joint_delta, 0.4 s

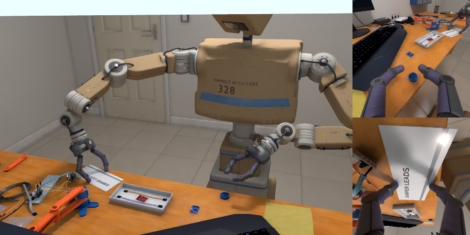R joints 95 51 -131 44 -49 52 -65, 455 -499 16, 13 41 -90, -96 29 0, 68, tips 0 -37 146, 0 48 146. L joints 42 37 -78 125 3 -46 141, 409 20 86, 64 -64 -42, -71 -71 0, 30, tips 0 23 146, 0 -23 147. Torso joints 399. Camera 1277 152 672, -86 -32 -40, -34 94 -4

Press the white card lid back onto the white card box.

R526507495518479494496485t500516497i500475498 L500501500501501500499499t500500500i500500500
